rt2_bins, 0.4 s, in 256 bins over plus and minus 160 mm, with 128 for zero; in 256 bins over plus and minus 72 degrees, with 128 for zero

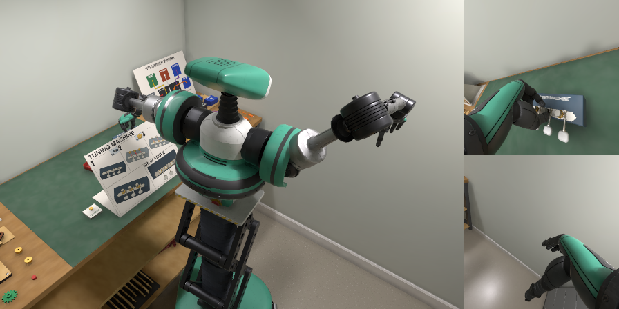R 390 -450 418, 0 0 -100, 100 0 0, 96, tips 15 -12 123, 21 106 124, 4 106 125, -13 107 122, -28 104 102. L 245 762 57, -1 1 -100, 48 -88 -1, 5, tips 14 -34 125, 16 -62 125, 6 -45 63, -11 -43 56, -22 -41 51. Base. Camera -763 -431 1092, 69 37 -62, 50 -86 5

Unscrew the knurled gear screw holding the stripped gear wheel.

0 128 128 128 128 128 128 0 128 128 128 128 128 128 128 128 128 128 128 128 128 128 128 127 128 128 127 128 50 237 129 130 128 128 130 128 128 128 130 128 129 130 128 129 129 128 128 128
